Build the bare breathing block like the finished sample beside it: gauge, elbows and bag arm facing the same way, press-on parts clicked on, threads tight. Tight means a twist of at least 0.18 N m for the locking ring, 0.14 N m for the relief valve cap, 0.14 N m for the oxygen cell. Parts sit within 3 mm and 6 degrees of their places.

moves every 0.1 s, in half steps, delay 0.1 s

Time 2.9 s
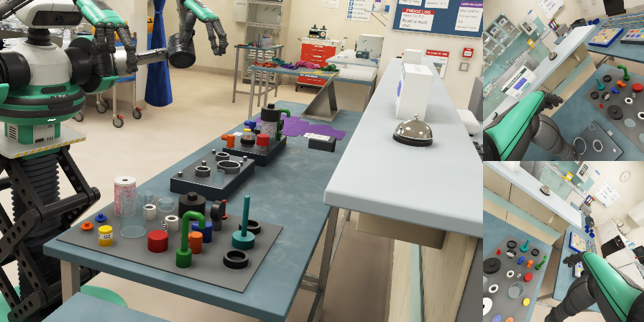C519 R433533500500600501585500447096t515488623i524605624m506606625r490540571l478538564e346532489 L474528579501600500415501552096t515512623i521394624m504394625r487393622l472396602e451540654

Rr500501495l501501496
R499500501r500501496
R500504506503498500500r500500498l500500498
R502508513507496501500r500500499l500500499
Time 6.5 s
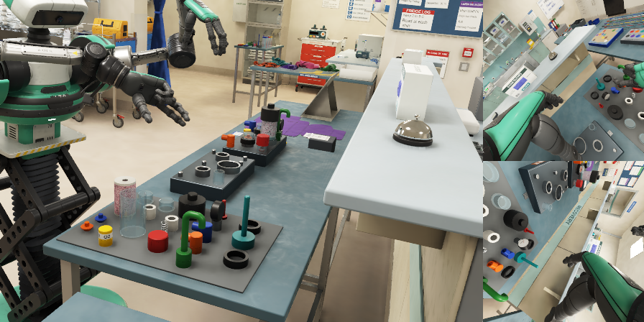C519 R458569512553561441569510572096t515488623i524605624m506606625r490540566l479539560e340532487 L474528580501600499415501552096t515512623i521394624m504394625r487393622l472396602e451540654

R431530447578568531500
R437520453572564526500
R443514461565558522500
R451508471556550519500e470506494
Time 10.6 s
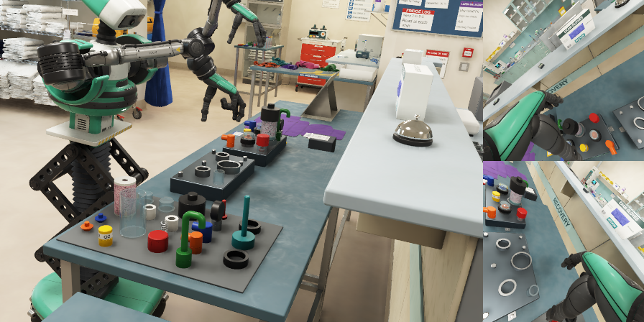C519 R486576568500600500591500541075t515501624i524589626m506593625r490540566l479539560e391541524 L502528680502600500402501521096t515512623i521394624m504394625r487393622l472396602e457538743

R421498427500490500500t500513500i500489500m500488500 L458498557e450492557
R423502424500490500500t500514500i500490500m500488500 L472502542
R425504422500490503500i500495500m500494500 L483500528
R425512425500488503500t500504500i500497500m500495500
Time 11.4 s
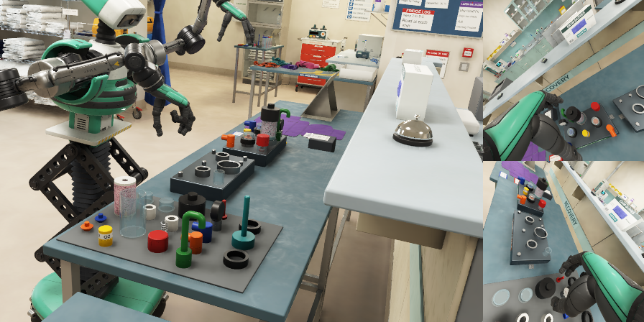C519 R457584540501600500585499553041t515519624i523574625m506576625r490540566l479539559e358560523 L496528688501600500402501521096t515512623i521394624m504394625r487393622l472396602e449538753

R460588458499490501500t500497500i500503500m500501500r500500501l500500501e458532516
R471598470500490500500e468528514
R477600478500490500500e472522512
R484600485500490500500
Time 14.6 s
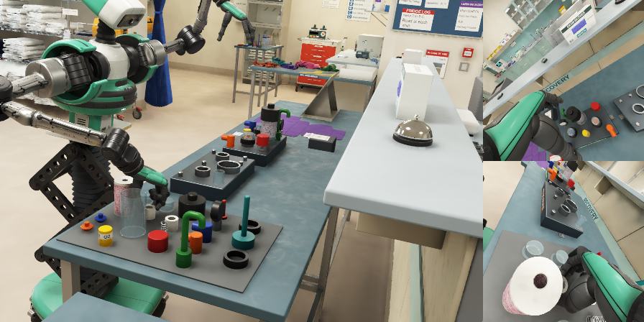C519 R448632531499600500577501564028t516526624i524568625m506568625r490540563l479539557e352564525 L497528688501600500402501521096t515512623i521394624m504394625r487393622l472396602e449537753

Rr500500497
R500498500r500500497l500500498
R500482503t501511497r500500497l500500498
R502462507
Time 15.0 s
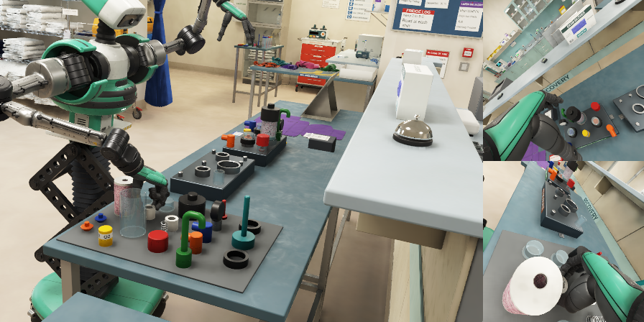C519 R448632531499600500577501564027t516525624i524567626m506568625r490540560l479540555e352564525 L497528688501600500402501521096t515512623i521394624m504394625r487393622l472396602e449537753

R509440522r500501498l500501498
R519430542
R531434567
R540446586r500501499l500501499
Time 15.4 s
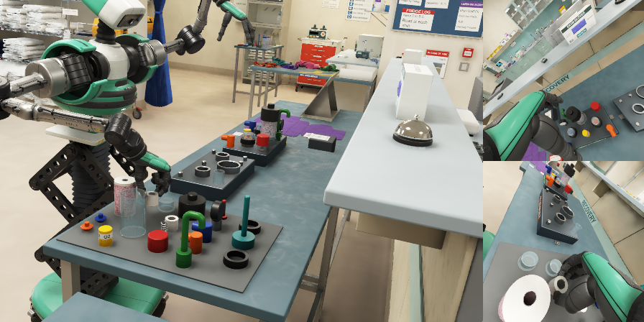C519 R451620537499600500577501564027t516525624i524568626m506568625r490540558l479540552e353563525 L496528688501600500402501521096t515512623i521394624m504394625r487393622l472396602e449537753

R543462597
R545472602
R545480604r499501499l500501499
R545486602
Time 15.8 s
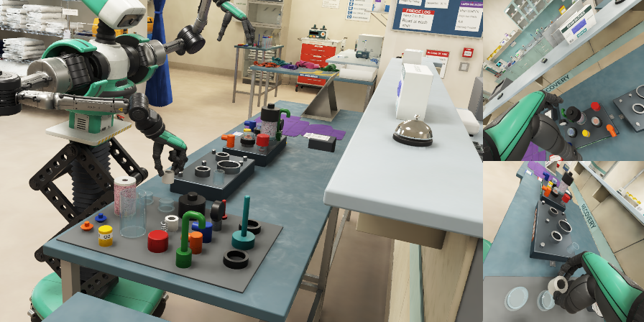C519 R461612558499600500577501564027t516525624i524568626m506568625r490541557l478541552e365558521 L497528688501600500402501521096t515512623i521394624m504394625r487393622l472396602e449537753

R542492596
R539494588r500502499e578470498 Le500502500
R531496572e567470502
R526498560
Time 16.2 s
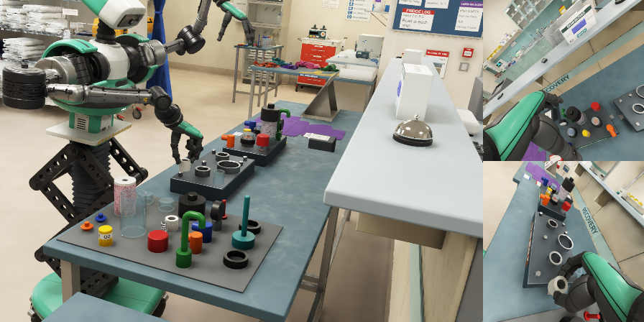C519 R470611577499600500577501564027t516525624i524568626m506568625r490543556l478542551e381552521 L497528688501600500402501521096t515512623i521394624m504394625r487393622l472396602e450537753

R526500563
R533500574
R542498588
R545500599500500500500e602466537
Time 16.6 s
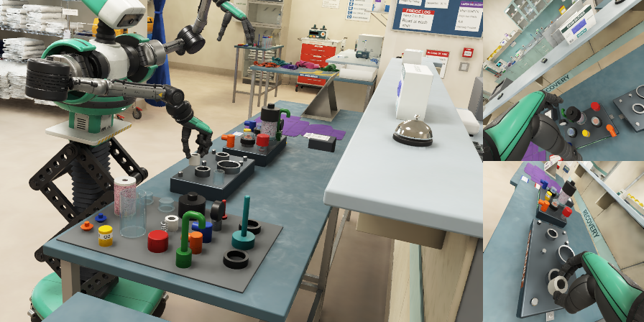C519 R476611591499600500577501564027t516525624i524568626m506568625r490543556l478542551e397547524 L496528688501600500402501521096t515512623i521394624m504394625r487393622l472396602e450537753

R546500603e607464550
R546500603
R545502602
R543504597
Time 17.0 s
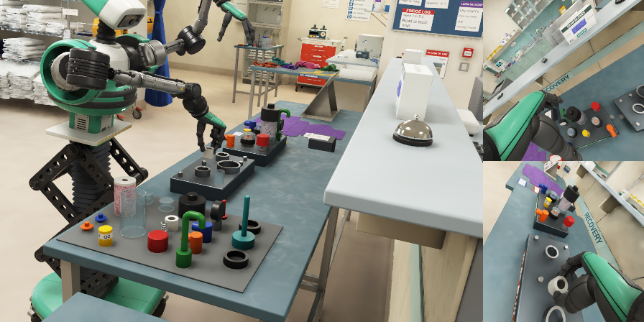C519 R486611613499600500576501564027t516525624i524568626m506568625r490543556l478542551e418542535 L497528688501600500402501521096t515512623i521394624m504394625r487393622l472396602e450538753

R539504585e570492562
R532506568e553496552
R522506544e535498538
R512510525
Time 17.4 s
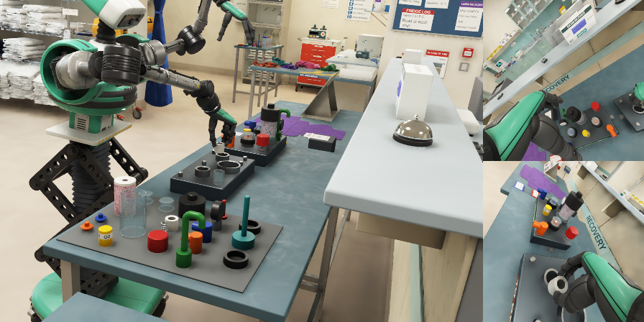C519 R494612630499600500576501564027t516525624i524568626m506568625r490543556l478542551e430541547 L497528688501600500402501521096t515512623i521394624m504394625r487393622l472396602e450538753

R505508510
hold
hold
hold
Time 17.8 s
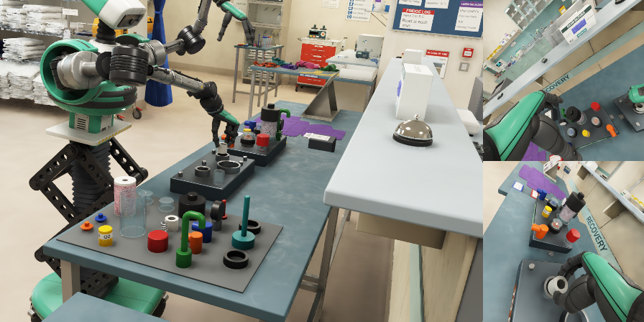C519 R495614632500600500577500564027t516525624i524568626m506568625r490543556l478542551e431541548 L497528688501600500402501521096t515512623i521394624m504394625r487393622l472396602e450538753

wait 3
R503502500503500500500
R504504501506500500500
R504508501
R501512501
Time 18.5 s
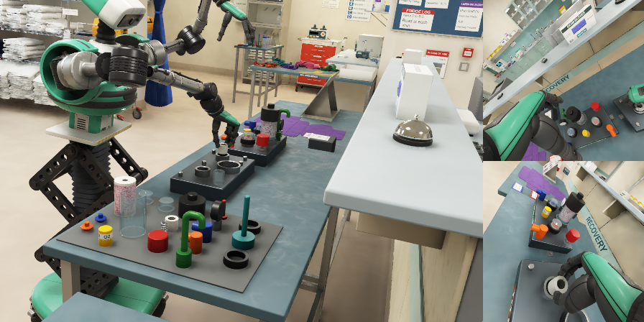C519 R495614632500600503577499564027t516525624i524568626m506568625r490543556l478542551e431542547 L497528688501600500402501521096t515512623i521394624m504394625r487393622l472396602e450538753

R500514500
R497512500
hold
R500502500
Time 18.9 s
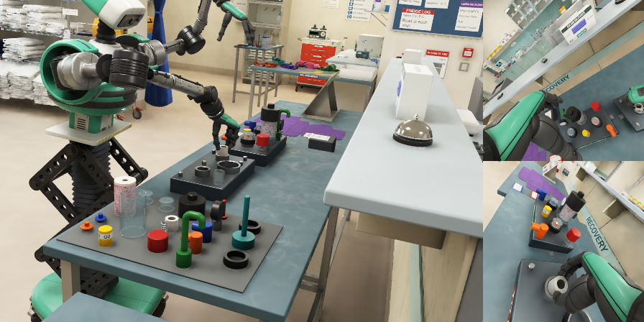C519 R495617632500600503577499564027t516525624i524568626m506567625r490543556l478542551e432544547 L497528688501600500402501521096t515512623i521394624m504394625r487393622l472396602e450538753

hold
hold
hold
R500508500
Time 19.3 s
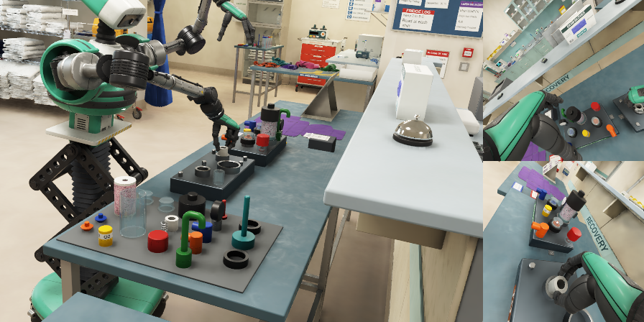C519 R495617632500600503577499564027t516525624i524568626m506567625r490543556l478542551e432544547 L497528688501600500402501521096t515512623i521394624m504394625r487393622l472396602e450538753

R500518500
R500520500
R500514500501500501500t500508499i499496499m500496499
R500508500t500503500i500498500m500499500
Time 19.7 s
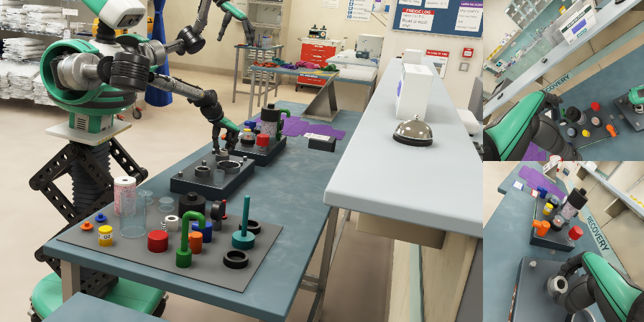C519 R495620632500600503577499564027t516525624i524568626m506567625r490543556l478542551e432546548 L497528688501600500402501521096t515512623i521394624m504394625r487393622l472396602e450538753

R499502499500502500500t500499500i500501500m500501500
Rt500499500i500502500m500502500
R500500500500502500500t500499500i500502500m500502500
Rt500498500i500503500m500503500
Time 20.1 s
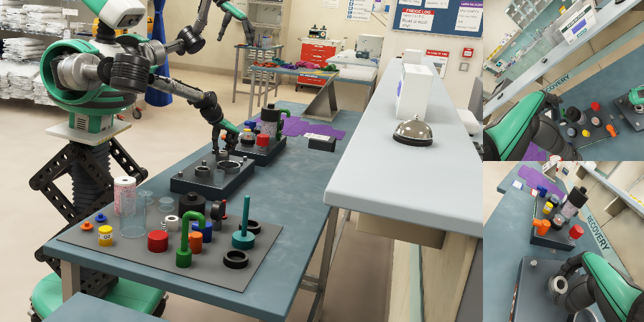C519 R495621632499600503577499564031t516523624i524569626m506569625r490543556l478542551e432546548 L496528688501600500402501521096t515512623i521394624m504394625r487393622l472396602e450538753

R500500500500502500500t500495500i500507500m500507500r500499501l500499501
R500498500t500494500i500507500m500509500r500499502l500500503
R499494501500502500500r500498506l500499504
R499474499m500502500r500499504l501498506
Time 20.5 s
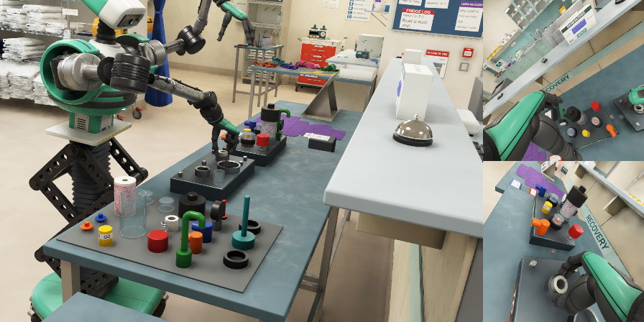C519 R495621632499600503578499563043t515518624i524576626m506576625r490542557l478542553e432546548 L497528688501600500402501521096t515512623i521394624m504394625r487393622l472396602e450538753

R497452497500502500500r500498506e491472498
R494424492500504500500r500499505l500499502
R488406483500508500500l500500502
R476402464499510501500
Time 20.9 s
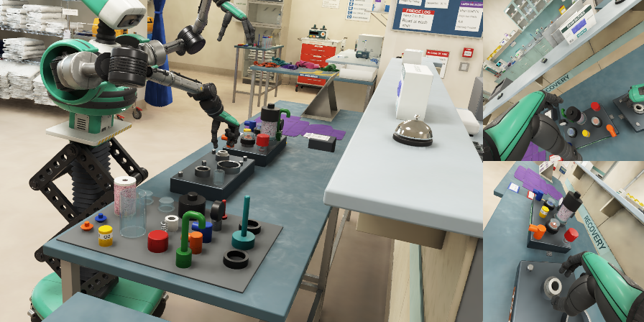C519 R495609631500600503579498561045t516517624i524577626m506577625r490540564l478540557e428539545 L497528688501600500402501521096t515512623i521394624m504394625r487393622l472396602e450538753

R463414446499510501500t499503500i500496500m500498500r500500501l501499502
R450440427499508501500t499509500i500494500m500492500r500500501e423482442
R441464413500508500500t500510500i500494500m500490500e410496438
R436484408499510501500t500504500i500494500m500496500
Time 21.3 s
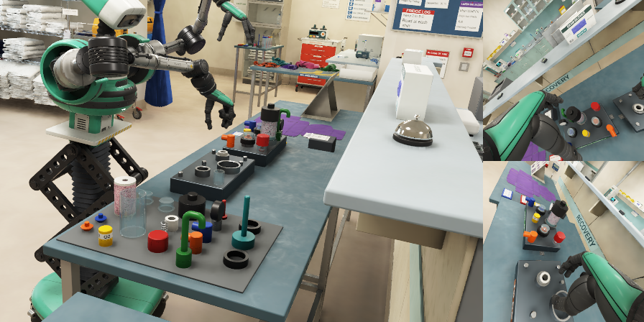C519 R486593619500600503583499555036t515522624i524573626m506573625r490540566l479539559e413535534 L497528688501600500402501521096t515512623i521394624m504394625r487393622l472396602e450538753

R434494406499510501500t500504500i500494500m500496500
R435502405499508501500t500503499i500497499m500499500
R435502405499508501500t500501500i500498500
R435502405499508501500t500501500i500498500
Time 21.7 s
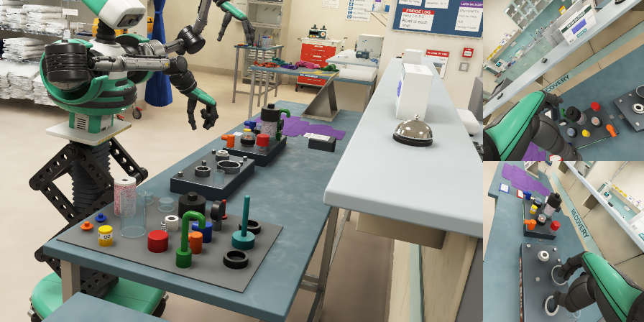C519 R473592599500600503587498549025t515527624i524567625m506568625r490540566l479539560e390543523 L497528688501600500402501521096t515512623i521394624m504394625r487393622l472396602e450538753

R435502405499510501500t500505499i499496499m500498499r500500498l500501499
R435502405497510503500t500501500i500499500m500499500r499500500l500501500
R435502405497510503500i500501500r500500501
R435502405499508501500r500500501l500500501e388570521
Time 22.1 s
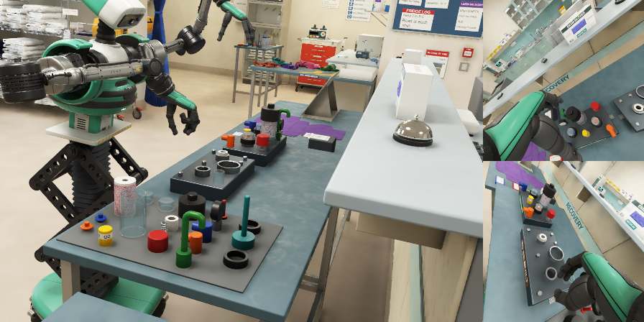C519 R459592580500600502590499543021t515529624i523564625m506566625r490540565l479540559e365556521 L496528688501600500402501521096t515512623i521394624m504394625r487393622l472396602e450538753

R435502405499508501500e395574531
R435500405499508501500t500499500e404570539
R435500405499510501500e417560546
R434502406499510501500e430554549
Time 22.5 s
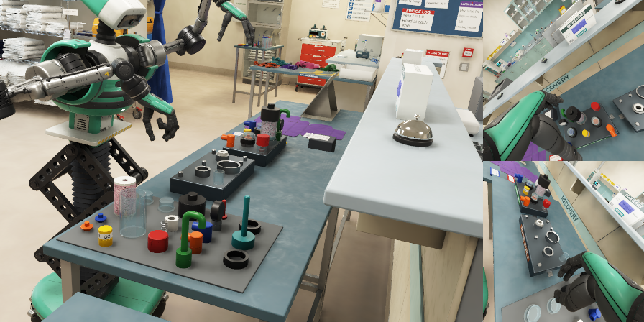C519 R446592560500600502593499537023t515528624i524566625m506567625r490540566l478539560e345571529 L497528688501600500402501521096t515512623i521394624m504394625r487393622l472396602e450538753

R435502405497510503500
R434502403497508503500
R434506403499508501500e458530543
R438524408499510501500e463530542
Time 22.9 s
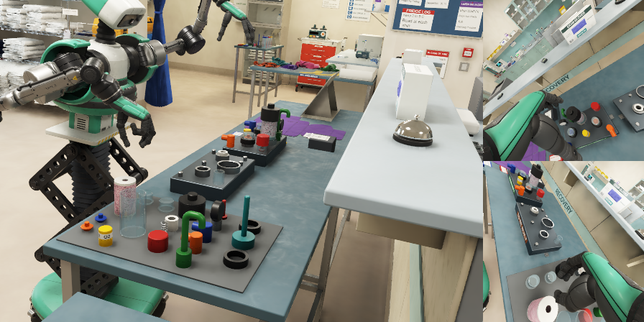C519 R432592541500600501595500531024t515527624i524566625m506567625r490540566l478539560e333579539 L496528688501600500402501521096t515512623i521394624m504394625r487393622l472396602e450538753

R443544414499510501500e466524542
R453570430499510501500e466518542
R463588446499510501500e469518542
R476600464499510501500
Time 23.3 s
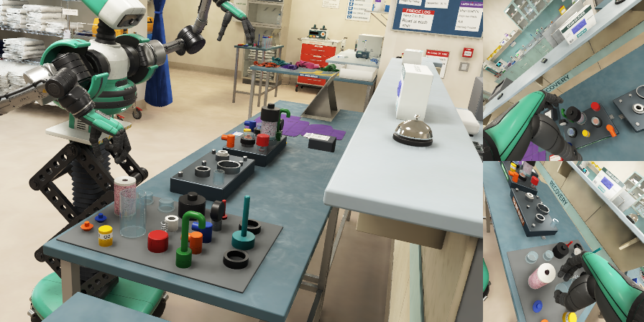C519 R421603525500600501597500524024t515527624i524566625m506567625r490540566l478539560e326584548 L496528688501600500402501521096t515512623i521394624m504394625r487393622l472396602e450538753

R485600478499508501500e473490527
R492590488499506501500e472466512
R497574494499506499500e476452502
R499552499e486462498
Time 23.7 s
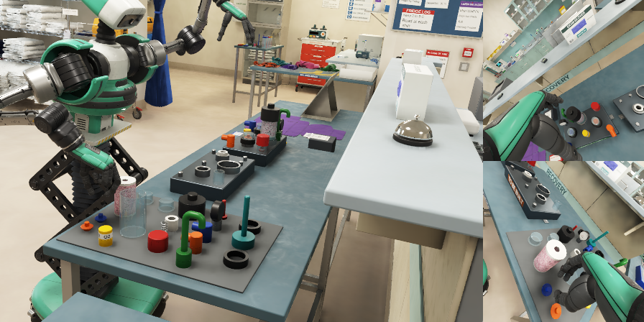C519 R418623521499600500598501519024t515527624i524566625m506567625r490540566l478539560e321579551 L497528688501600500402501521096t515512623i521394624m504394625r487393622l472396602e450537753

R499534501500504500500e496478496
R500516500e499494499
Re501498499
R500500500
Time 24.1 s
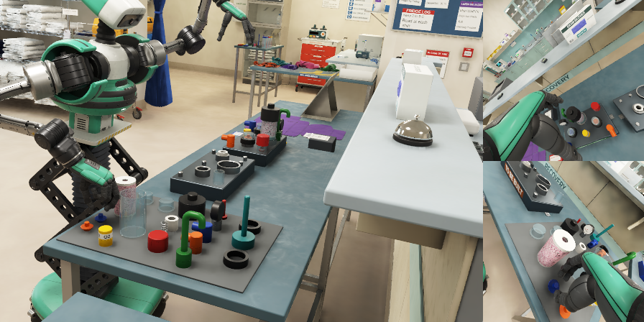C519 R417629520499600500599501517024t515527624i524566625m506567625r490540566l478539560e321576551 L497528688501600500402501521096t515512623i521394624m504394625r487393622l472396602e450538753

hold
hold
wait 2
R501514501e498488496
R501528501t500502500i500497500m500498500e497476492
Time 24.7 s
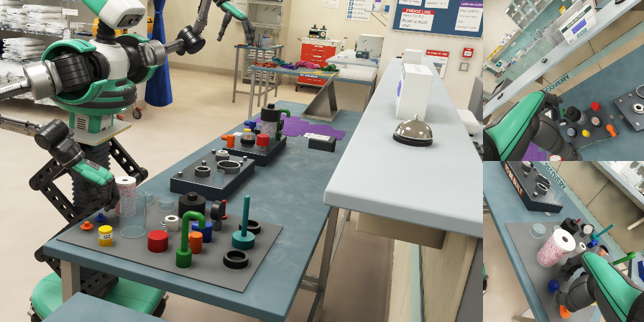C519 R418630521499600500599501517024t515527624i524566625m506567625r490540566l478539560e320575550 L497528688501600500402501521096t515512623i521394624m504394625r487393622l472396602e450538753

R501530501t500504500i500495500m500496500e501480490
R500522500t500504500i500495500m500496500
R499512501t500504500i500495500m500496500
Rt500503500i500495500m500495500
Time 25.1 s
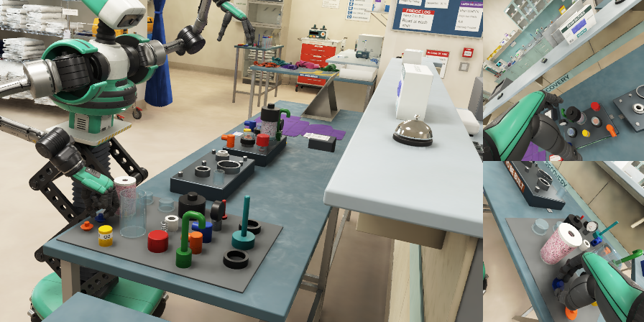C519 R418635521499600500599501517015t515531624i524561626m506562625r490540566l478539560e321573549 L497528688501600500402501521096t515512623i521394624m504394625r487393622l472396602e450538753

Rt500504500i500499500
Ri500501500m500496501
Rt500499500i500499500m500501501
Rt500504499i499496499m500500499r500500499l501500499
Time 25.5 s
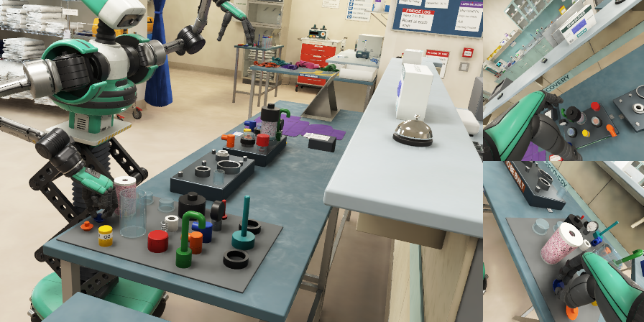C519 R417635521499600500599501517010t515533624i524560626m506557625r490540566l478539560e321573549 L496528688501600500402501521096t515512623i521394624m504394625r487393622l472396602e450538753

Rt501506498i499494499m500499499r500500497l501500497 L500500500
Rt501507498i499494498m500498499
Rt501505499i500495499m500499500r500500497
Rr500500497l500500498
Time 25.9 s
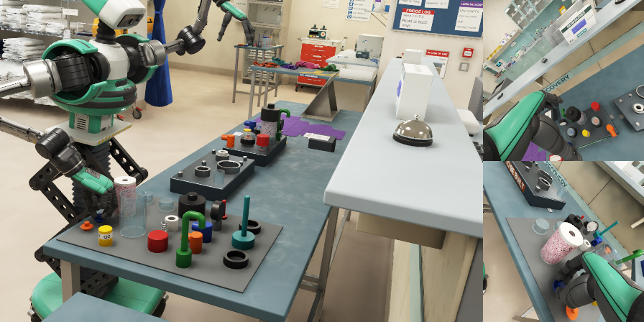C519 R417635521499600500599501517009t515533624i524558626m506557624r490540563l479540557e321573549 L496528688501600500402501521096t515512623i521394624m504394625r487393622l472396602e450538753

Ri499496499l500500498
Rr500501498
hold
hold
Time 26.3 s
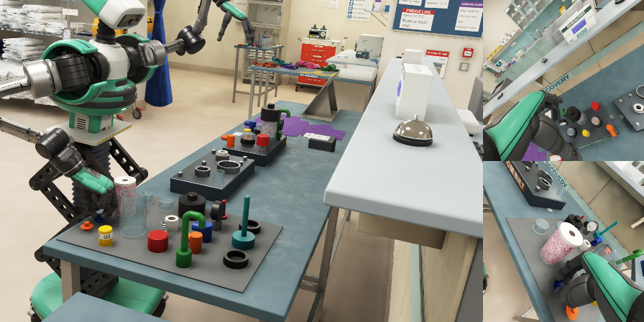C519 R417635521499600500599501517009t514533624i524558626m506557624r490541561l479540555e321573549 L496528688501600500402501521096t515512623i521394624m504394625r487393622l472396602e450538753

R501482499
R500458500
R502430504
R505410507e496492502
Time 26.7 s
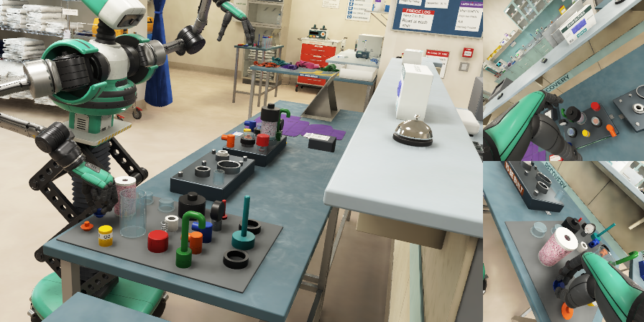C519 R418627521499600500599501517009t514534624i524558626m506557624r490541561l479540555e320571550 L497528688501600500402501521096t515512623i521394624m504394625r487393622l472396602e450538753

R509396514r500501499l500501499e501492496
R514392521t501506499m500499500e508492488
R521394530t501507498i499495498r500501498l500501498e512490481
R527398539e519490474
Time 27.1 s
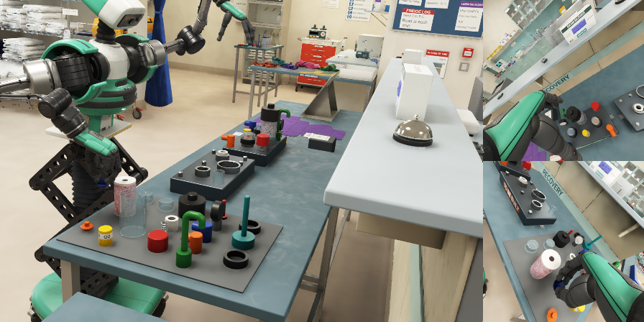C519 R421605525499600500599501517009t514534625i524558626m506557625r490542560l478541554e321570548 L496529688501600500402501521096t515512623i521394624m504394625r487393622l472396602e450538753

R535402551r500501498e530490465
R539412561
R545424569l500500499
R551434574
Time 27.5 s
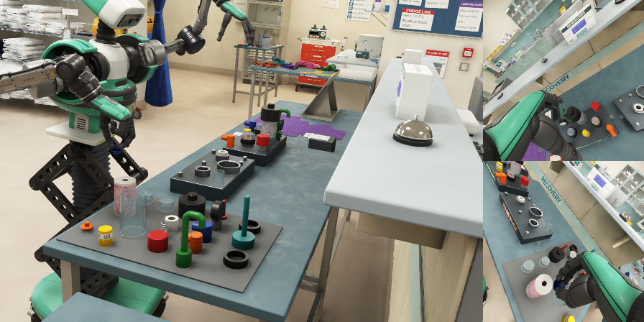C519 R430585539499600500599501517009t514534624i524558626m506557625r490543558l478541553e328566540 L496528688501600500402501521096t515512623i521394624m504394625r487393622l472396602e450538753

R557446583
R559456587
R562466590500500500500
R563472591
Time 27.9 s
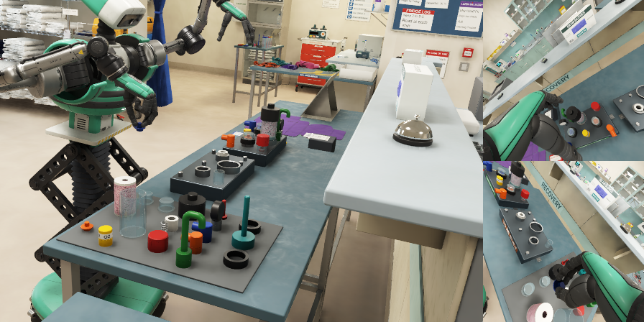C519 R441577555499600500599501517009t514534624i524558626m506557625r490543558l478541552e343559529 L496528688501600500402501521096t515512623i521394624m504394625r487393622l472396602e450538753

R563482594
R563488594
R563494594
R565496595
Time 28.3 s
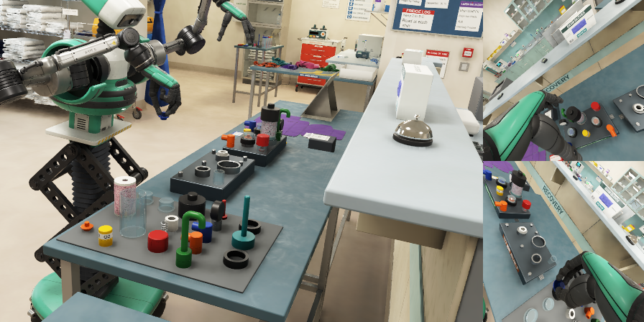C519 R457574577499600500599501517009t514534624i524558626m506557625r490543558l478541552e368553521 L496528688501600500402501521096t515512623i521394624m504394625r487393622l472396602e450538753

R565502595e627470501 Le499500501
R565506595501500499500
R563510594
R562516595
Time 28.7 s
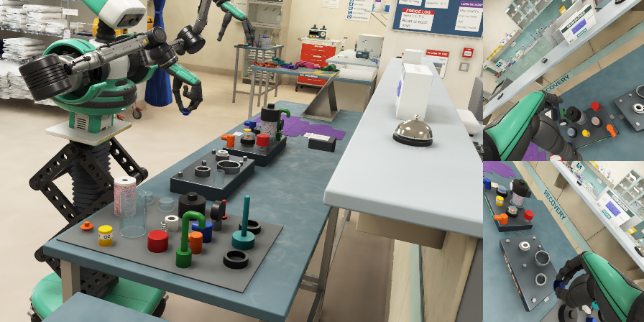C519 R469575594499600500599501517009t514534624i524558626m506557625r490543558l478541552e395547523 L496528688501600500402501521096t515512623i521394624m504394625r487393622l472396602e449537753

R563522594e614482545
R563528591e602484551
R560536588
R557548586501500499500
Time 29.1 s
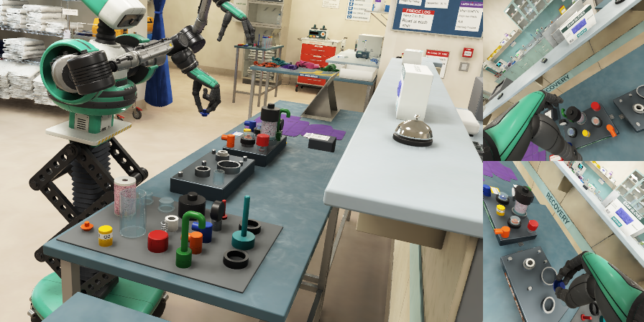C519 R482581613499600500599501517009t514534624i524558626m506557625r490543558l478541552e417544534 L497528688501600500402501521096t515512623i521394624m504394625r487393622l472396602e450538753

R554562577
R546574568
R537586554e547530543
R528592540e535534535
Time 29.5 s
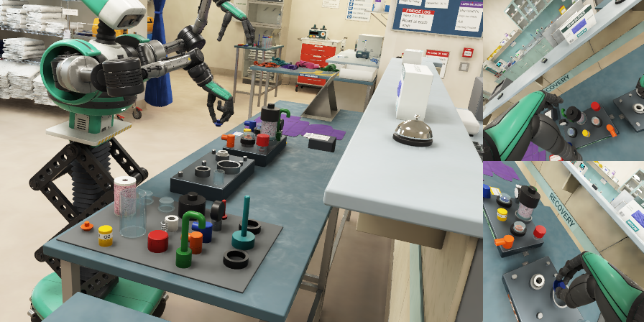C519 R492595628499600500599501517009t514534624i524558626m506557625r490543558l478541552e431549546 L497528688501600500402501521096t515512623i521394624m504394625r487393622l472396602e450538753

R519588523e522536523
R510576512e512534511
R506556503
R501538499
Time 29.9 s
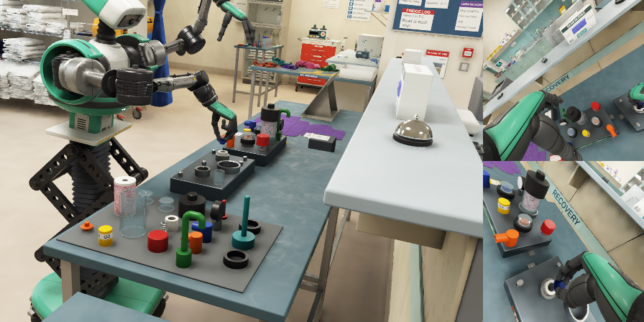C519 R494611632500600500599500517009t514534624i524558626m506557625r490543558l478541552e435555550 L497529688501600500402501521096t515512623i521394624m504394625r487393622l472396602e450538753

R499518499
hold
hold
hold
hold
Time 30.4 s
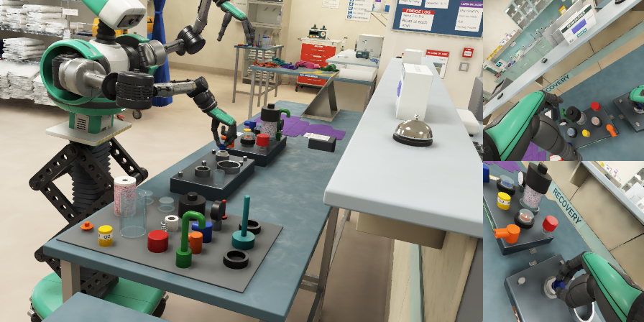C519 R494614632500600501599500517009t514534624i524558626m506557625r490543558l478541552e435557549 L497528688501600500402501521096t515512623i521394624m504394625r487393622l472396602e450538753

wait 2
R501502501501500499500
R506506503
R506512503
R501516501
R500516500
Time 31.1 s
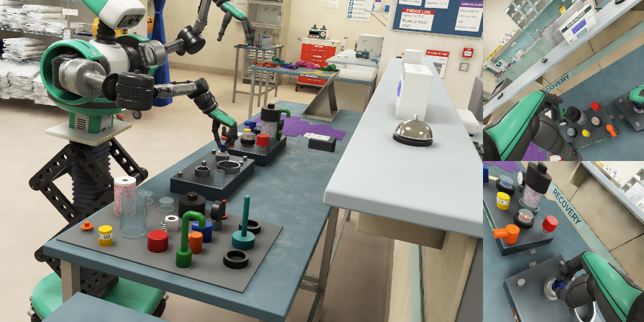C519 R495615632500600501599500517009t514534624i524558626m506557625r490543558l478541552e435558550 L497528688501600500402501521096t515512623i521394624m504394625r487393622l472396602e450538753

R500514500
R500508500
hold
hold
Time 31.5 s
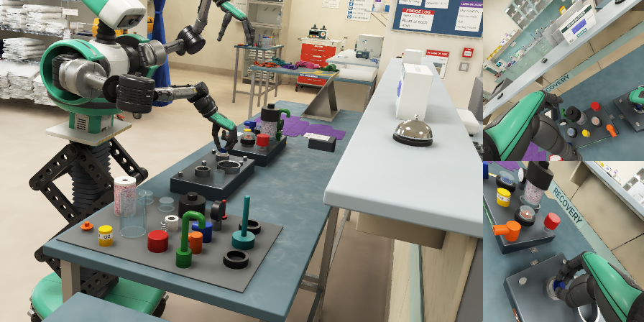C519 R495618632501600501599499517009t514534624i524558626m506557624r490543558l478541552e435559550 L496528688501600500402501521096t515512623i521394624m504394625r487393622l472396602e450538753

hold
R500502500t501506499i499496499l500500501
Rt501501499i500501499m500503500r499499502l501499503
R500502500500498500500t501496500i500506500m500507501r500498506
Rt501494500i500507500m500508501r500499504l501499506
R500500500500498500500i500506500m500508501
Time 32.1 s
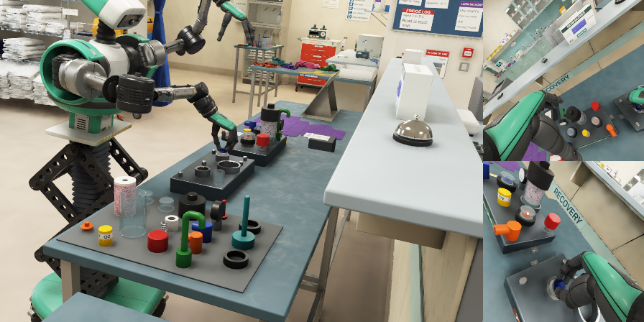C519 R495618632501600501598499518015t515531624i524563626m506561624r490541562l479540556e435559550 L496528688501600500402501521096t515512623i521394624m504394625r487393622l472396602e450538753

R500500500500498500500t500495501m500507502r500500502
Rt500498500m500506502l500500502
R499496499500498500500t499500500m500505502r500500502
R499482499t500501499m500502500r500500502
